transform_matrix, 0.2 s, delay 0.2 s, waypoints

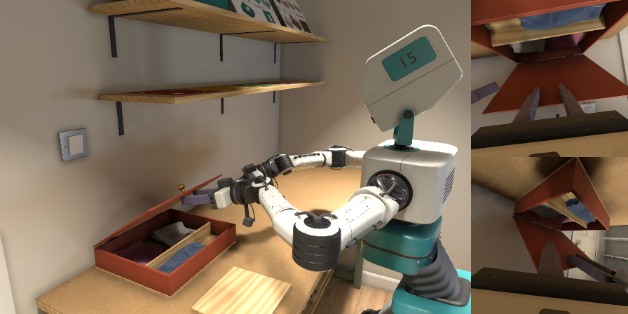R 581 276 187, 59 74 -32, -78 62 0, 0. L 561 415 215, 95 16 -25, -17 99 0, 51. Base. Camera -179 1092 596, 62 -75 -25, -77 -63 -1
right matrix: -0.202 -0.783 0.588 0.581 -0.252 0.622 0.742 0.276 -0.947 0.002 -0.322 0.187; gripper: 0.000
left matrix: -0.250 -0.168 0.954 0.561 -0.044 0.986 0.162 0.415 -0.967 -0.002 -0.254 0.215; gripper: 0.051
base: 0.000 0.000 0.000

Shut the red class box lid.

right matrix: -0.198 -0.781 0.592 0.581 -0.261 0.624 0.736 0.276 -0.945 -0.009 -0.328 0.187; gripper: 0.002
left matrix: -0.246 -0.168 0.955 0.555 -0.045 0.986 0.162 0.417 -0.968 -0.003 -0.250 0.208
base: 0.000 0.000 -0.001
